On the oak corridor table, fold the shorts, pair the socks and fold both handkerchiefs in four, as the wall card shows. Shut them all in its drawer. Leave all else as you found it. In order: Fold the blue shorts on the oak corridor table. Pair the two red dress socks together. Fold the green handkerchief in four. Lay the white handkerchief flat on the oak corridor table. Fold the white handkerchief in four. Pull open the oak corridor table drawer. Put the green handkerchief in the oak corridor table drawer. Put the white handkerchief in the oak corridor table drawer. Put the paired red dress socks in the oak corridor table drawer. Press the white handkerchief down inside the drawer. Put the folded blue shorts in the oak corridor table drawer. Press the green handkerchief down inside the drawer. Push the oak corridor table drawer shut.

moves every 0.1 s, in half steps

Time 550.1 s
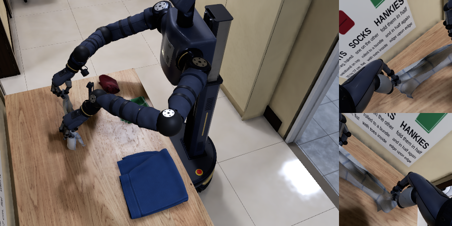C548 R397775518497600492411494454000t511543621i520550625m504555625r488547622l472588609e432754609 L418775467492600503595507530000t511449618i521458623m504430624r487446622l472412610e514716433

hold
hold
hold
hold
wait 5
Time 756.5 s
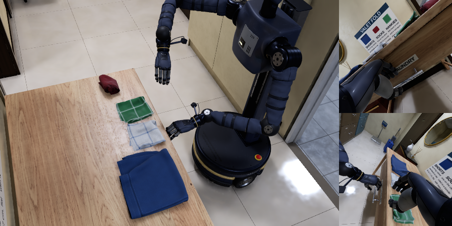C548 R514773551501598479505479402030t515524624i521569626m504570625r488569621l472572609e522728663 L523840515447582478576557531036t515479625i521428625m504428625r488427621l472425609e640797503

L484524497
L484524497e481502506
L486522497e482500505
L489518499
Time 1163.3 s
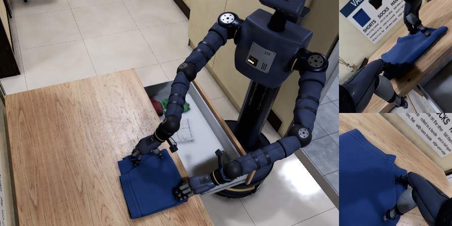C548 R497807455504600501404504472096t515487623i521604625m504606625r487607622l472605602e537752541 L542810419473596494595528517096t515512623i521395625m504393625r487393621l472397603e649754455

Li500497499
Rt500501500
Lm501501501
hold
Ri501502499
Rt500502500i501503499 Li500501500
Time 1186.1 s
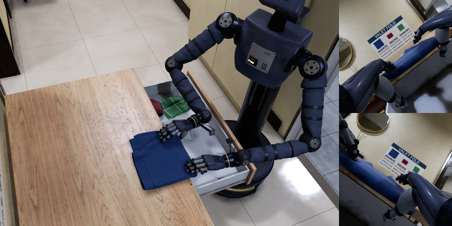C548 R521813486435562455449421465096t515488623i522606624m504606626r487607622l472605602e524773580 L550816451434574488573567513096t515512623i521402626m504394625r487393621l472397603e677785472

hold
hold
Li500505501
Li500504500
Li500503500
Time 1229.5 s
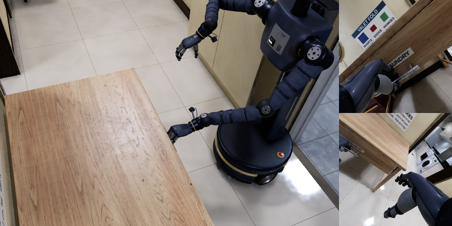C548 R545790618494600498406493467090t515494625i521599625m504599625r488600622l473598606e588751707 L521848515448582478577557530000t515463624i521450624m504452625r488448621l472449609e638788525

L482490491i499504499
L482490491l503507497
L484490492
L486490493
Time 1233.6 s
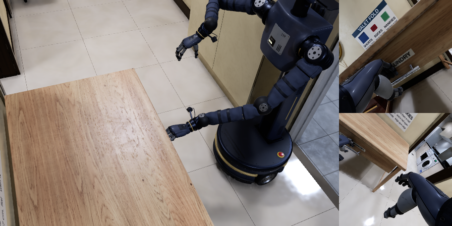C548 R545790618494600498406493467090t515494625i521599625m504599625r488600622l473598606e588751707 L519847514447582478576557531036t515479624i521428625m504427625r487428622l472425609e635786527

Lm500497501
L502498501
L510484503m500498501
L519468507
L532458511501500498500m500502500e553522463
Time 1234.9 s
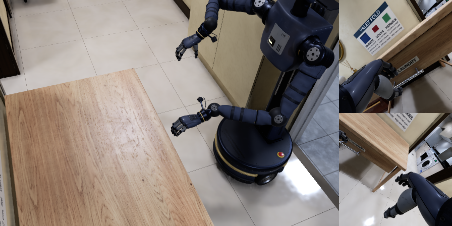C548 R545790618494600498406493467090t515494625i521599625m504599625r488600622l473598606e588751707 L532832518451585480579553532036t515479624i521428625m504427625r487428622l472425609e652792514

hold
hold
L499502497
hold
L500500500
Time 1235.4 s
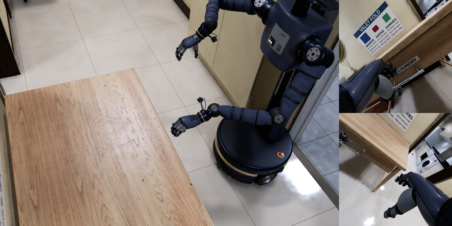C548 R545790618494600498406493467090t515494625i521599625m504599625r488600622l473598606e588751707 L532832518451585480579553532036t515479624i521428625m504427625r487428622l472425609e652792514

hold
hold
L522482500501502494500t500509500i500491500m500491500r500491500l500492500
L547466500503504490500t500517500i500482500m500484500r500483500l500484500
L560460496503506488500t500524500i500476500m500481501r501481501l500481497e544486441
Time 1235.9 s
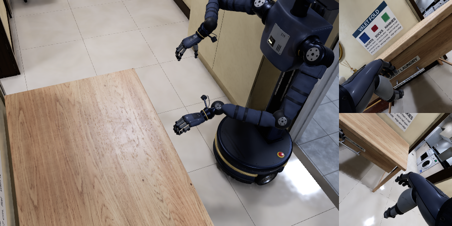C548 R545790618494600498406493467090t515494625i521599625m504599625r488600622l473598606e588751707 L538828518455587482581549532060t515490624i521415626m504416626r487415622l472412609e656791510

L563464493506506487500t501522500i500478500m500478500r500475500l500482494e542480440
L563464488507506486500t500516499i500486499m500481499r500481499
L564466487505506485500t500510498i500493499
L564464482504506487500i500497499l499494497
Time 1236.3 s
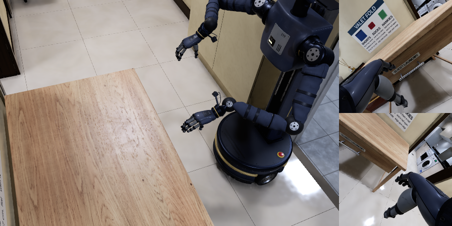C548 R545790618494600498406493467090t515494625i521599625m504599625r488600622l473598606e588751707 L552820515463592487587539529096t515511623i521398625m504394625r487394622l473401605e665787497

L562464481504506487500l499494497
L561462483504506487500
L559462484504504487500
L558462481503504488500
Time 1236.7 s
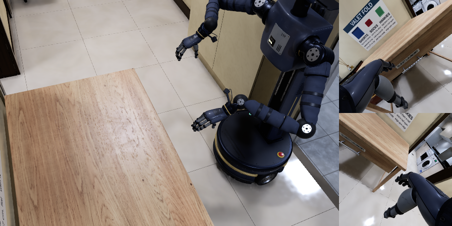C548 R545790618494600498406493467090t515494625i521599625m504599625r488600622l473598606e588751707 L565812512471595491591531527096t515513623i521394624m504394625r487393621l472396602e673780488

L558462481503504488500
L559462479503506488500e539450456
L559462479503506488500e539444456
L558462477503504488500
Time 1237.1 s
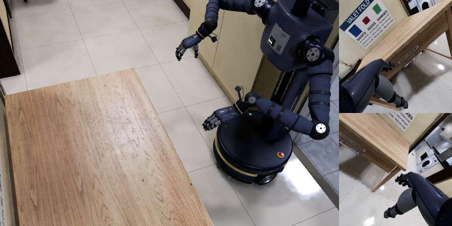C548 R545790618494600498406493467090t515494625i521599625m504599625r488600622l473598606e588751707 L578804508478597494594523524096t515513623i521394624m504394625r487393621l472396602e682770479

L556464476503504488500
L551466478503504488500
L543470481503504490500
L532478484
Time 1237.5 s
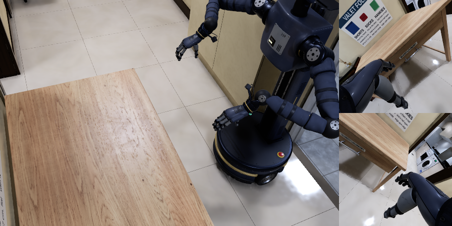C548 R545790618494600498406493467090t515494625i521599625m504599625r488600622l473598606e588751707 L588797503485599496596515522096t515513623i521394624m504394625r487393621l472396602e690759472

L522484491502502496500
L512492494
L504498497
hold
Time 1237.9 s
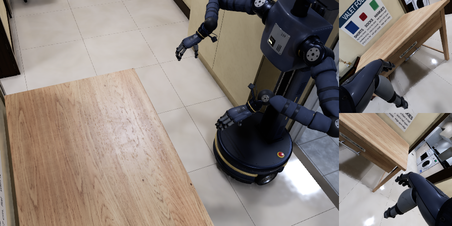C548 R545790618494600498406493467090t515494625i521599625m504599625r488600622l473598606e588751707 L591796502486599497597514521096t515513623i521394624m504394625r487393621l472396602e693756471

hold
hold
hold
hold
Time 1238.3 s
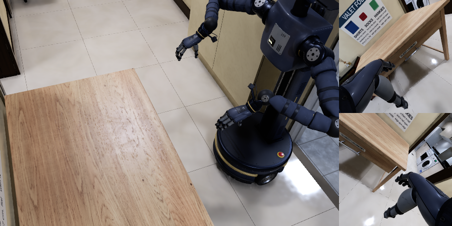C548 R545790618494600498406493467090t515494625i521599625m504599625r488600622l473598606e588751707 L591796502486599497597514521096t515513623i521394624m504394625r487393621l472396602e693756471

hold
hold
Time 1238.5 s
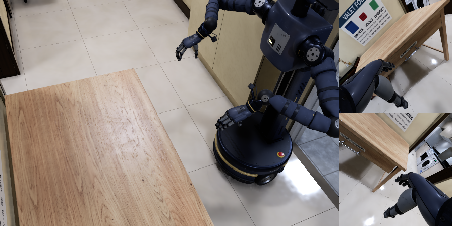C548 R545790618494600498406493467090t515494625i521599625m504599625r488600622l473598606e588751707 L591796502486599497597514521096t515513623i521394624m504394625r487393621l472396602e693756471

hold
hold
hold
hold
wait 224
done
